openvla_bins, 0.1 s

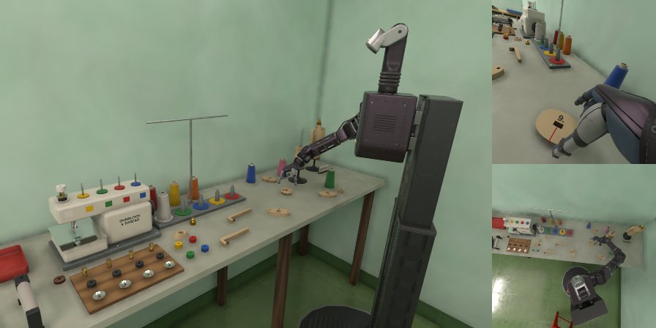R 219 99 1623, -12 98 -16, -99 -10 9, 51, tips 12 -4 105, 12 83 106, 5 37 62, -9 34 56, -18 33 50. Base. Camera 625, 5 -95 -30

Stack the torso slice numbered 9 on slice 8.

128 132 127 128 130 129 162 128 128 128 128 128 128 128 128 128 128 128 128 128 128 128 128 128 128
